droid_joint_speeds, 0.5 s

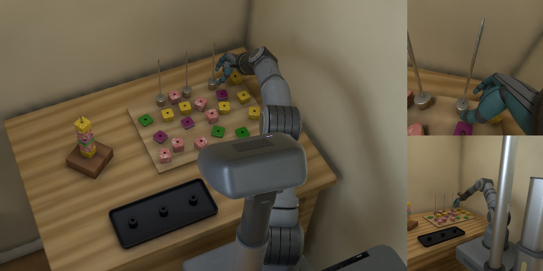R joints 27 51 6 63 41 35 -23, 671 -148 66, 17 47 -87, 94 -34 0, 28, tips 13 11 104, 13 67 105, 5 37 63. Torso joints 456. Base. Camera -440 434 1368, 56 -27 -79, -41 -91 2

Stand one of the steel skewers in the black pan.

[-0.01, 0.05, 0.03, 0.02, 0.02, -0.08, -0.04, 0.65, 0.000, 0.000, 0.000, 0.000, 0.000, 0.000, 0.000, 0.000, 0.000, 0.000, 0.000, 0.000, 0.000]
